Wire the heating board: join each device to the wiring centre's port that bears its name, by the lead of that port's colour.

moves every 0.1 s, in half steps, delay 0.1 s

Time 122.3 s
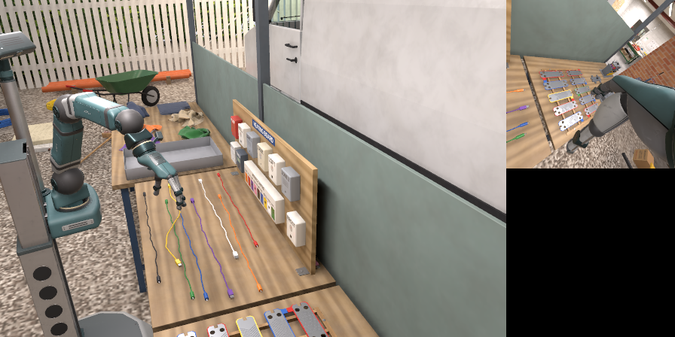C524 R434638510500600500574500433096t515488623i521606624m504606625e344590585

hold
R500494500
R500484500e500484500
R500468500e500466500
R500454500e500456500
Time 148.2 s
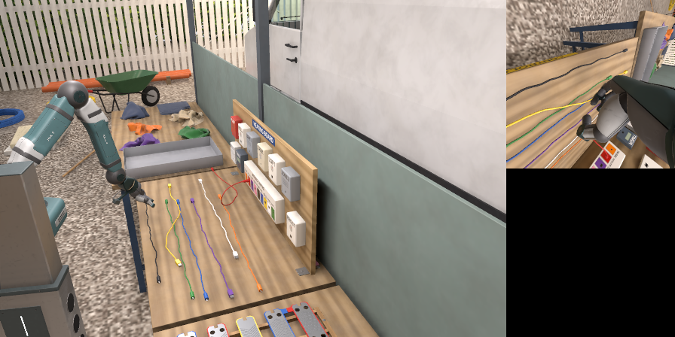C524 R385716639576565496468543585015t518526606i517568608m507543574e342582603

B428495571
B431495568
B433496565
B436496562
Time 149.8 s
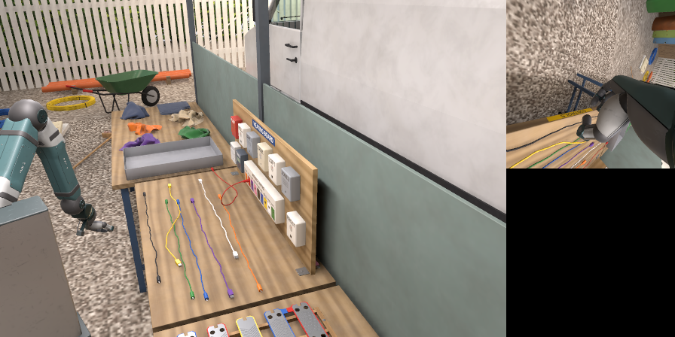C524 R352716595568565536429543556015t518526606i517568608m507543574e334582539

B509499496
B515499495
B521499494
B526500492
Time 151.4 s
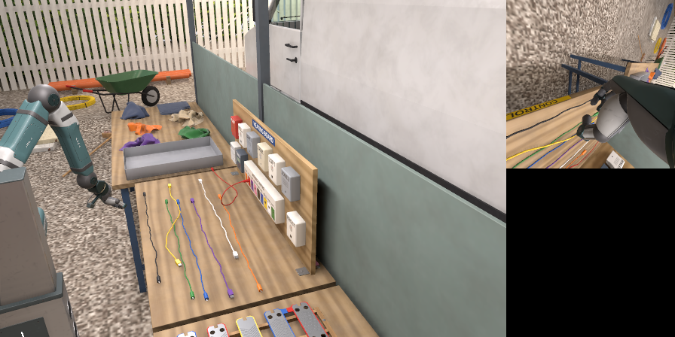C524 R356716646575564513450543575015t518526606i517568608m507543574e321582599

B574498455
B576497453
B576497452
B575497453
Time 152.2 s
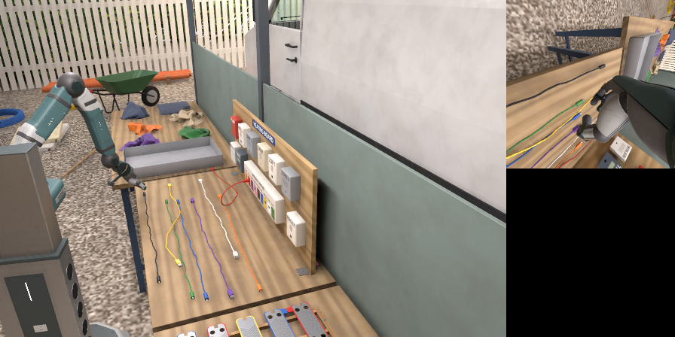C524 R369716686576564494471543586015t518526606i517568608m507543574e323582645

B569497458
B567497460
B564498461
B560498463
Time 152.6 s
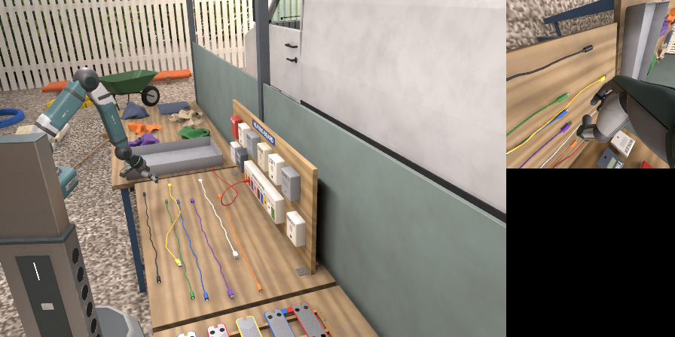C524 R381716706575564483483543589015t518526606i517568608m507543574e331582675

B557498465
B553498468
B548498471
B543498474
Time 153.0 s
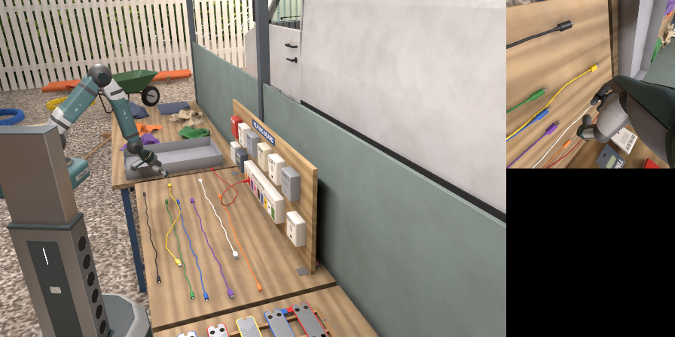C524 R391716718572564476492543590015t518526606i517568608m507543574e338582693

B538499478
B533499482
B528499484
R500500500 B523499487
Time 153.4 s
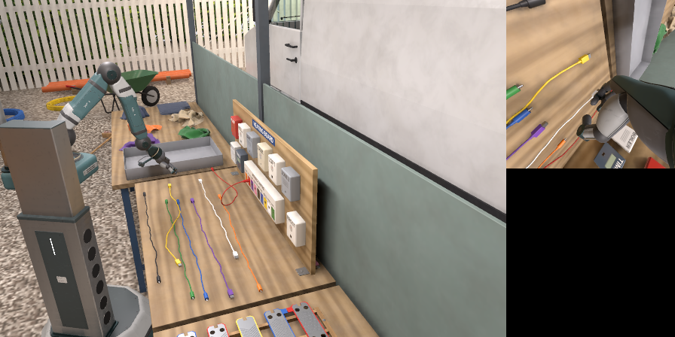C524 R398716725571564471498543590015t518526606i517568608m507543574e343582704

B517499492
B511499494
hold
hold
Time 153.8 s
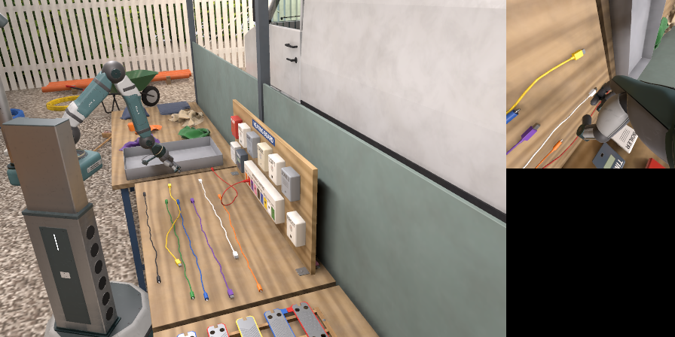C524 R400716729570565470499543590015t518526606i517568608m507543574e345582708

hold
hold
hold
hold
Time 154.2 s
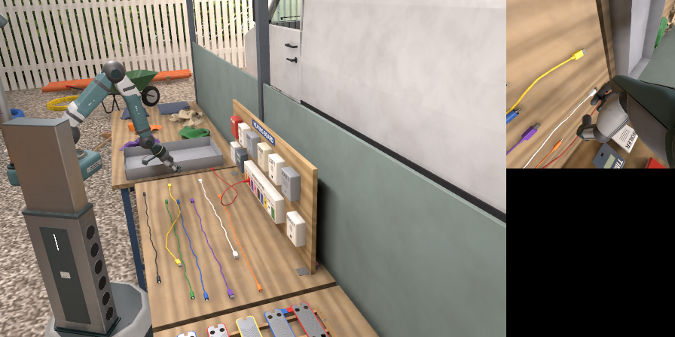C524 R400716729570565470499543590015t518526606i517568608m507543574e345582708

hold
hold
hold
R515494515509512504500 B500500500
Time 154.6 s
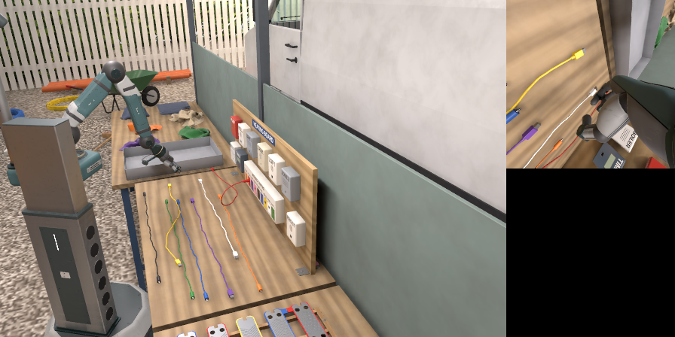C524 R400716728570565470499543590015t518526606i517568608m507543574e345582708

R528490531518524510500
R536496542522528513500
R537508549524528511500
R536516553524528511500
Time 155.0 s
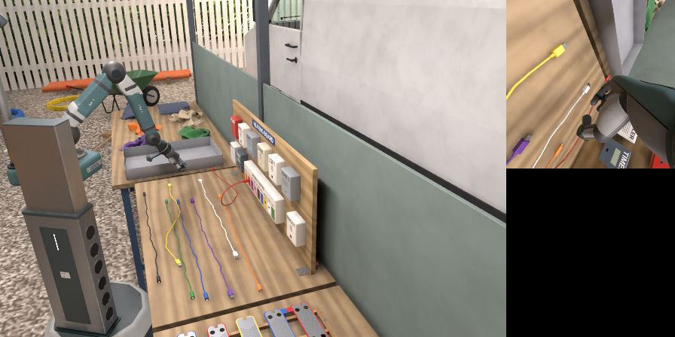C524 R406715735561573468512531594015t518526606i517568608m507543574e346583708

R535522555524528511500
R533522556524528511500
R533524556524528511500
R531522554524526511500
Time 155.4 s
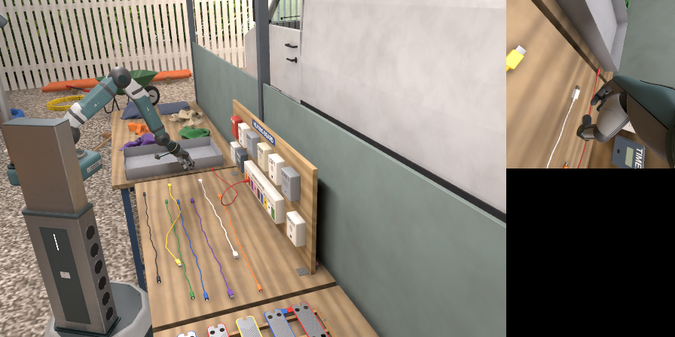C524 R414721748545584471532515594015t518526606i517568608m507543574e351592714

R530522551524526511500
R528522549524528511500
R528520549524528511500
R527518547524528511500
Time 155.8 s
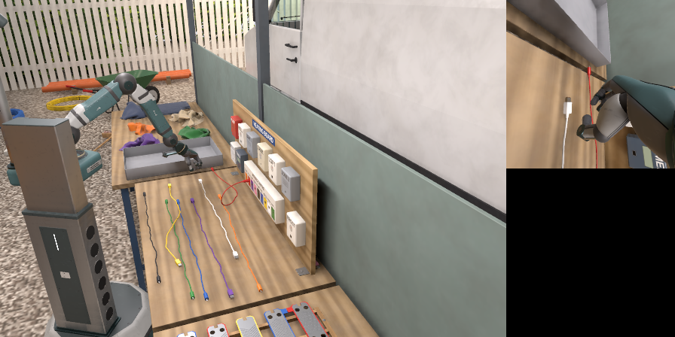C524 R420726758532592479549503587015t518526606i517568608m507543574e354599718

R526518542524526511500
R524516540522526511500
R525514538524528511500
R525512536524528511500
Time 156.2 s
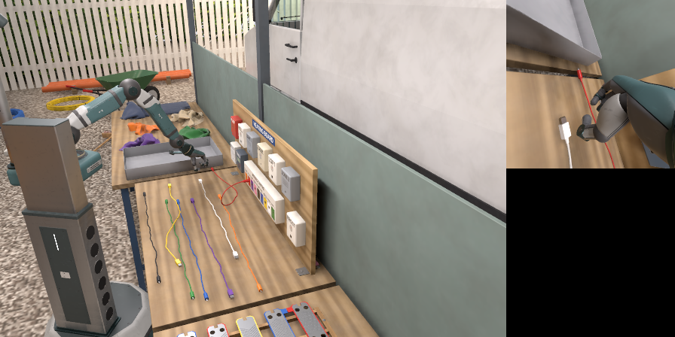C524 R425729766522597488564495577015t518526606i517568608m507543574e356605720

R523512534524528511500
R520510533524528511500
R518508530524528511500
R519506527524526511500
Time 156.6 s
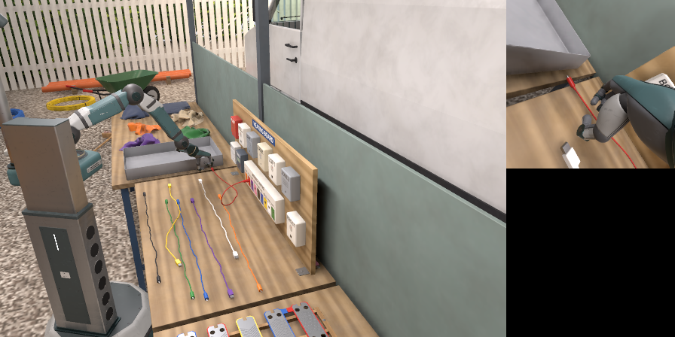C524 R429732774512599502579489560015t518526606i517568608m507543574e358611722

R519506525524526511500
R518504522524526511500
R516504520524526511500
R515504517524528511500
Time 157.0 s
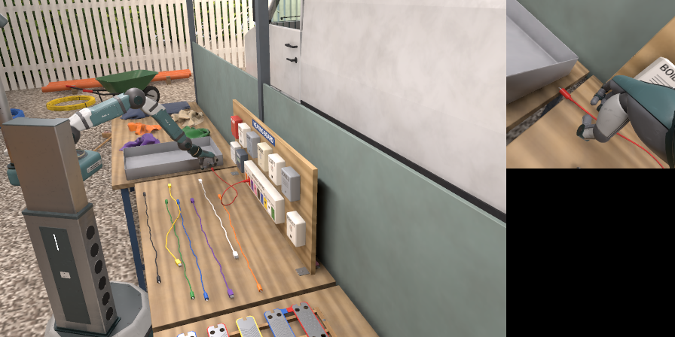C524 R432733779505598518590488541015t518526606i517568608m507543574e359616724

R513504515526528512500
R512504513526526512500
R512502513524526511500
R510506510524526511500
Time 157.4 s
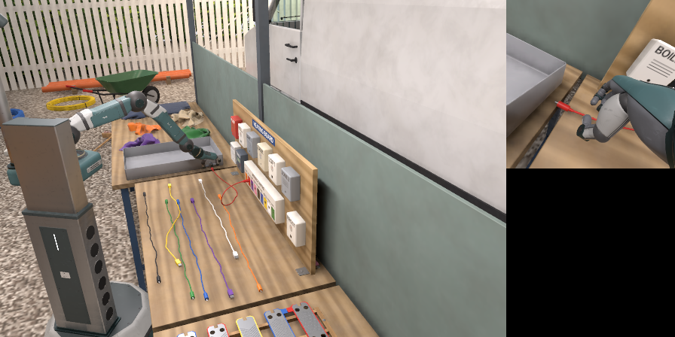C524 R435734784501593537598492518015t518526606i517568608m507543574e360621724

R509510508526526512500
R505518505526526512500
R503524505525522509500
R502518502515514505500
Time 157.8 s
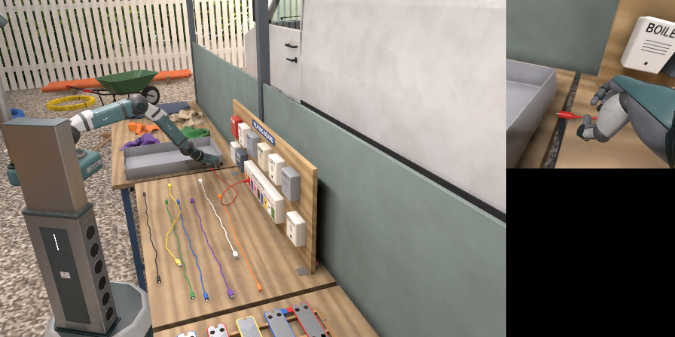C524 R437736786502586552600498500015t518526606i517568608m507543574e361624725

hold
hold
hold
hold
R495506522500498500500
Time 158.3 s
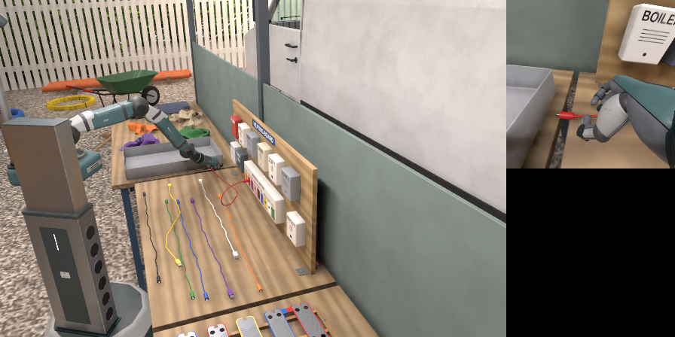C524 R437738786503583555600499496015t518526606i517568608m507543574e361627725

R490512539500496502500
R490520539500496502500
R492526527502496500500
R494526517
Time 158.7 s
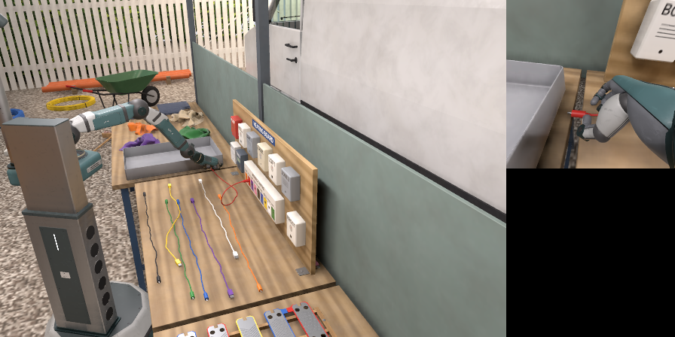C524 R435741793500583556600500499015t518526606i517568608m507543574e360630727

R496524511
R499516506
R500506502
hold
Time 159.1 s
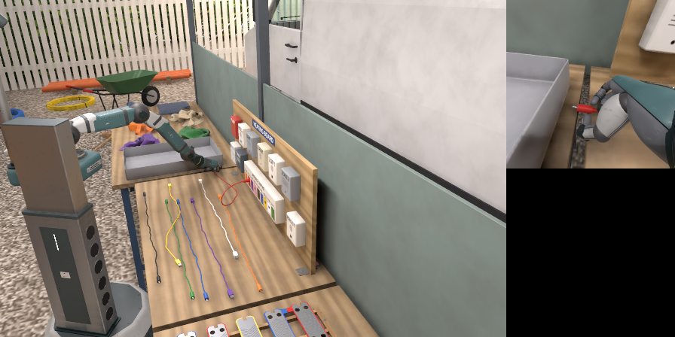C524 R434745795500583556600500500014t518526606i517567608m507543574e360636729

hold
hold
Rt500504500i501495500
hold
Ri501495500
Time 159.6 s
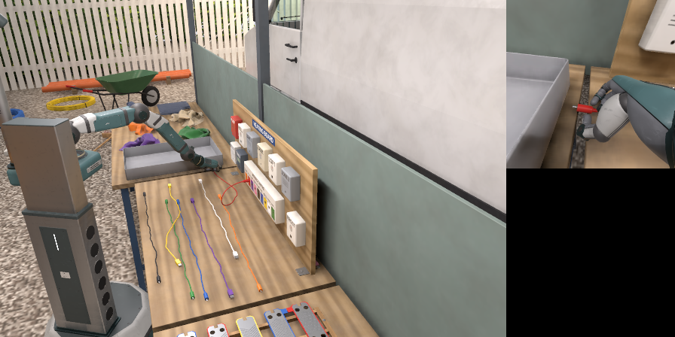C524 R434745795500583556600500500012t518527606i518565608m507543574e360636729

Rt500503500i500495500
Ri500495500
Rt500498500i501495500
Rt500496500i501495500
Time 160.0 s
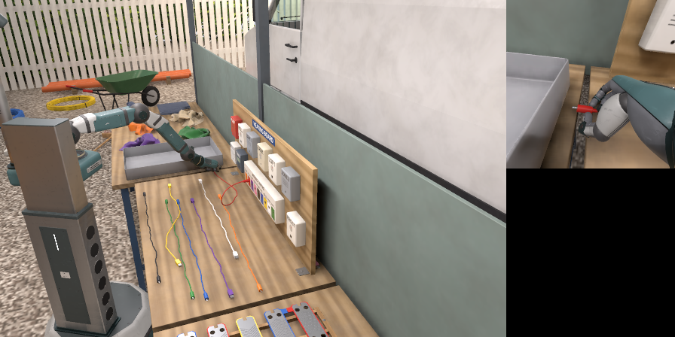C524 R434745795500583556600500500005t518531606i518560608m507543574e360636729

Rt500502499i500498499
Rt501508498i501495497m500500497
Ri501495497
Ri501496498m500500497
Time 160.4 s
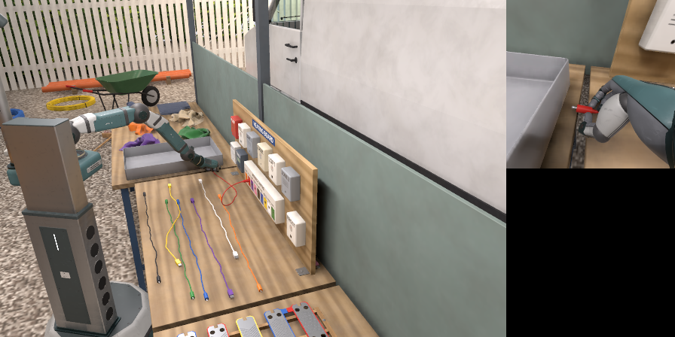C524 R434745795500583556600500500003t518532606i519557607m507543572e360636729

Ri500495498m500500497
R500496500t500505498m500500497
R500488500m500500497
R498476498m500500497
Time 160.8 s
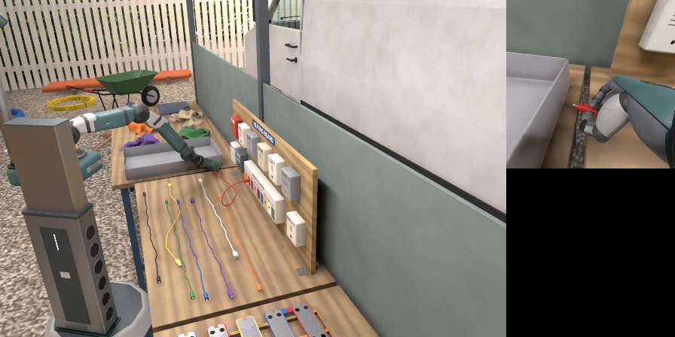C524 R434744795500583556600500500002t518533607i518557608m507543569e360635729

R493462492
R490456488m500500497
R489456485
R492468490m500500497
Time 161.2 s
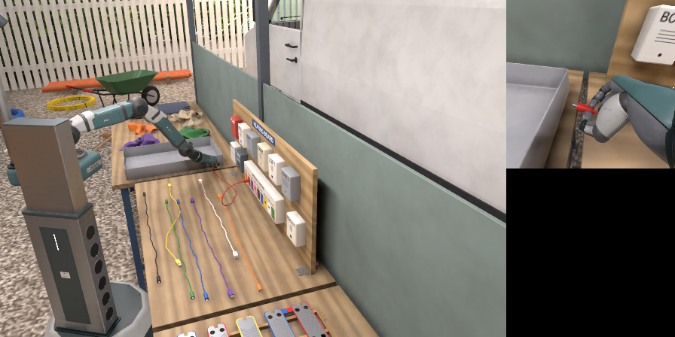C524 R433737793500583556600500499002t518533607i518557608m507544566e359628728

R495484497
R498496500
Rm500501499
hold
R505490495503506505500
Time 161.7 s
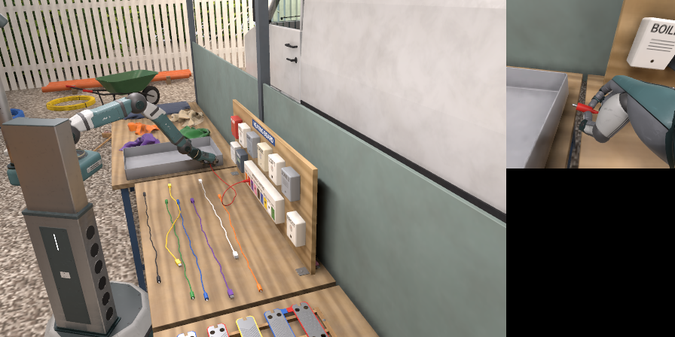C524 R432733792500583556600500499002t518533607i518557608m507544563e359623727

R517474487507516514500
R527466477510524519500
R535472471512528521500
R536482467512530521500
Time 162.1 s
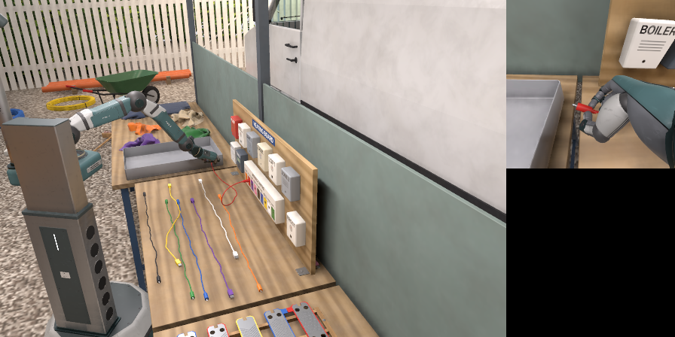C524 R435729790500580560599508489003t518533607i518557608m507544563e359620725

R536488465512530521500
R535492462512530521500
R531494460512532519500
R527494461512530519500
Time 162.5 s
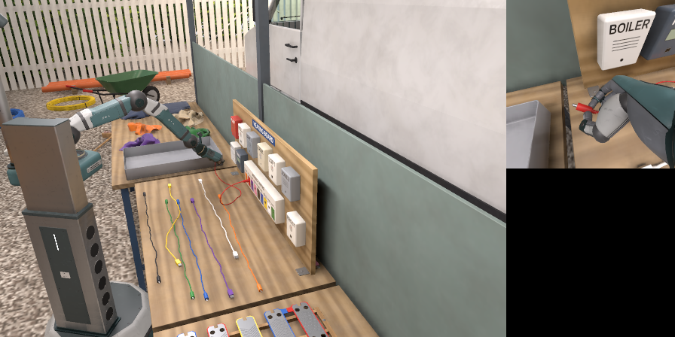C524 R443726782502574568590527467003t518533607i518557608m507544563e362619721

R524492462510530519500
R522492464510530521500
R518492465510532521500
R514492464510532519500
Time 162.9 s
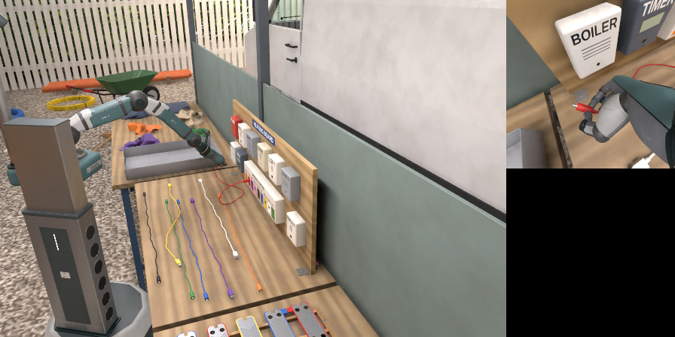C524 R448724774508569572576543451003t518533607i518557608m507544563e364618717

R511490466510532519500
R507488469508532518500
R506486471508532518500
R504486472508532520500
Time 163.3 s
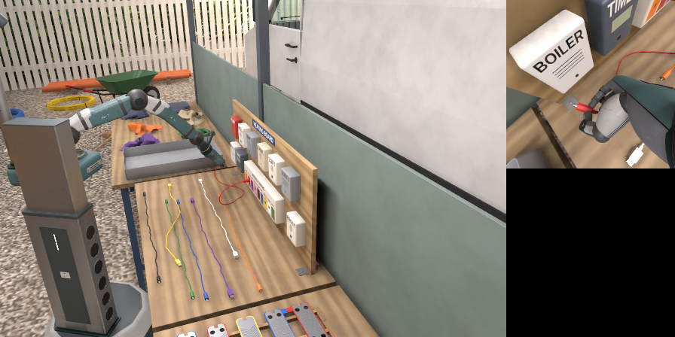C524 R451722769515565575559555441003t518533607i518557608m507544563e364616715

R501484476508532520500
R500482480506532520500
R503482484506532520500
R512484490506530518500
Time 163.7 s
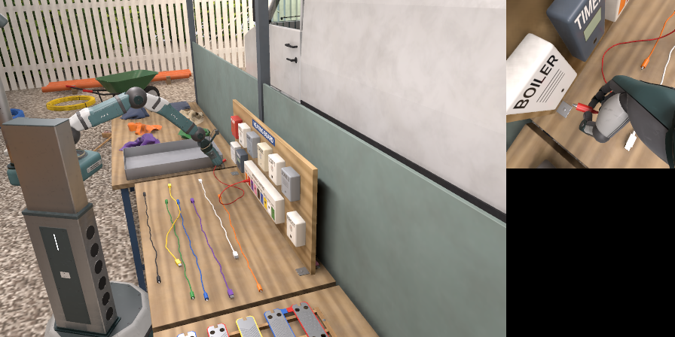C524 R451719763523563574535566433003t518533607i518557608m507544563e364613713

R525488499504528517500
R526492503503522513500
Rt499505497i501494497
R502498500t499504497i501495497
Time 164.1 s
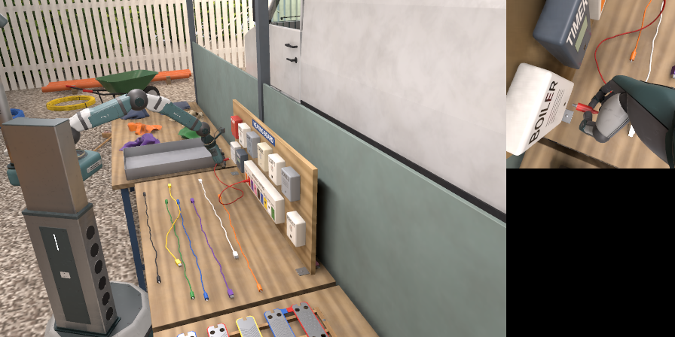C524 R456716763531563571512571431003t518533607i518557608m507544563e365617713

hold
hold
hold
R509500508500500502500
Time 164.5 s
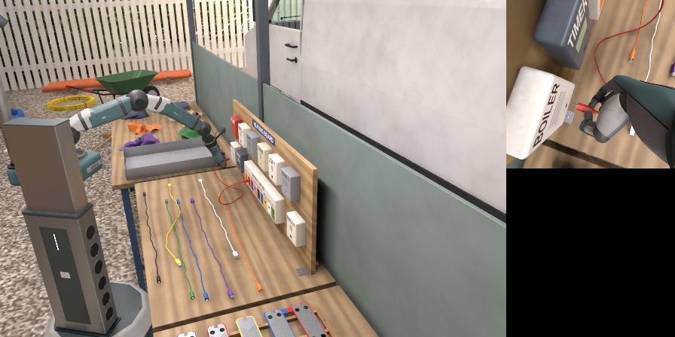C524 R456716763531563571512571431002t518533606i518557607m507544563e365616713

R513502515
R512504513
R507500506
R505498503
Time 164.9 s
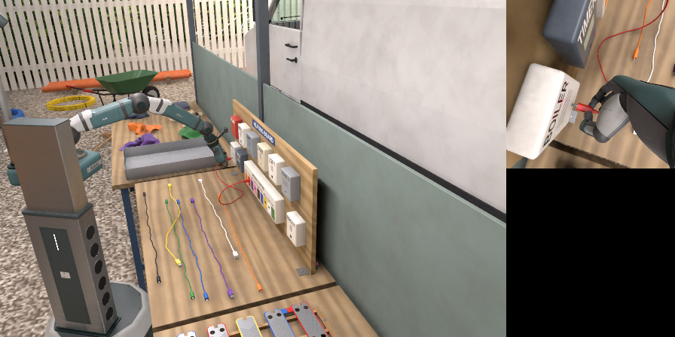C524 R458716765530564571511571431002t518533606i518557607m507544563e366621714

R506500501
R508498502
R510496502i501493497
R508498502t501503498i501494497
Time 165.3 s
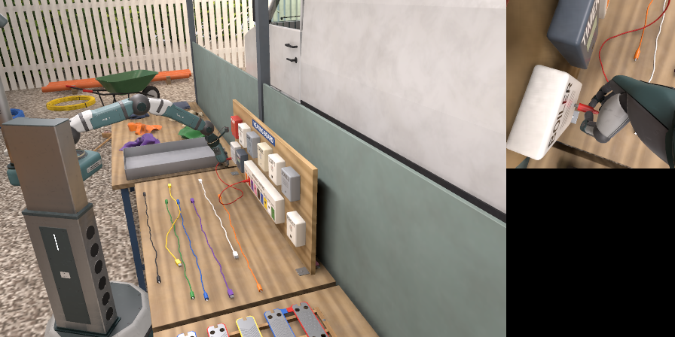C524 R459716765530564571511571431002t517534606i518558607m507544563e366622714

R508498502t501504498i501493497
R508498502t502506497i502492496
Rt502507497i502491496
Rt502508496i502490495
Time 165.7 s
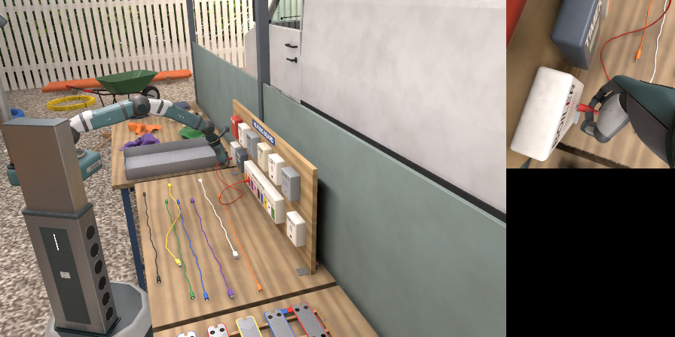C524 R460716765530564571511571431002t516534606i519557607m507544563e367623714

Rt503509495i502489494
Rt503510495
hold
R503498503500500500500i498488493
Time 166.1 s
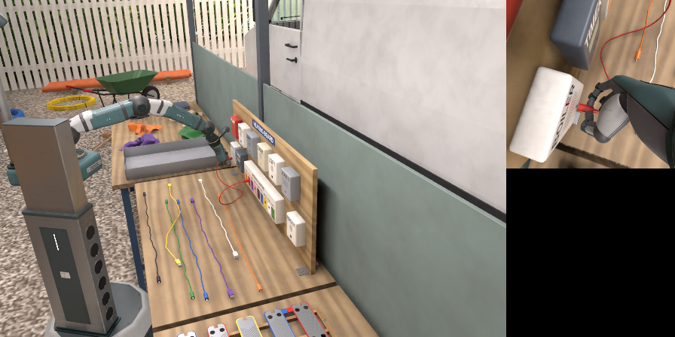C524 R460716765530564571511571431001t517534606i524557608m507544563e367623714

hold
hold
hold
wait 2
R507492504t505510495i497488492
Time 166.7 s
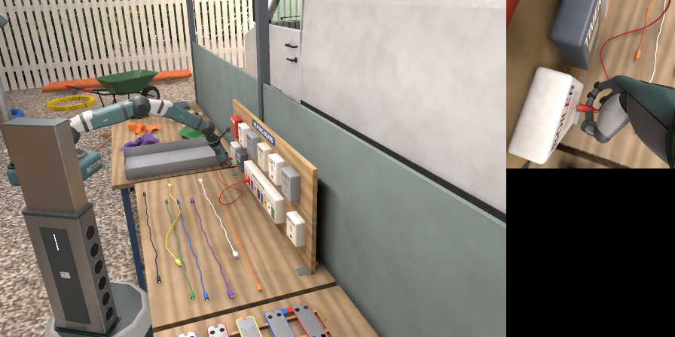C524 R460716765530564571510571431001t516534606i524557608m507544563e367623714

R509488504t505516491i498483487
R511490504t506520488i500479484
R511496504t506521487i505479485
R515496505
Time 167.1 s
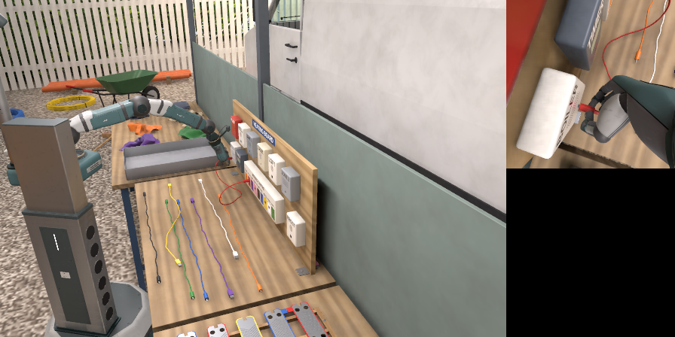C524 R461715766530564571511571431001t517535605i519557607m507544563e367624715

R517496508
R521494509t504521487i505478485
R519494508
hold
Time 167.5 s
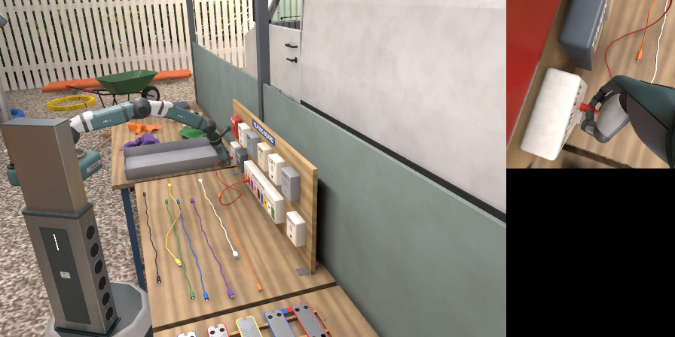C524 R462715766530564570510571431001t516536605i518558608m507544563e367627715

hold
hold
R507494504
R502496500
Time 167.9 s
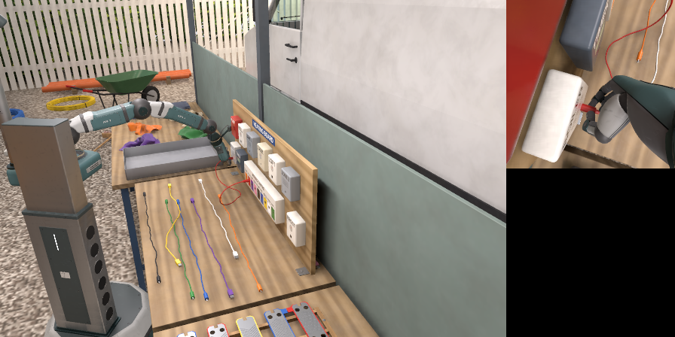C524 R462715766530564570510571431000t514536605i518558608m507544563e367627715

R498498500
R496500499
hold
Rt504519488i505479486
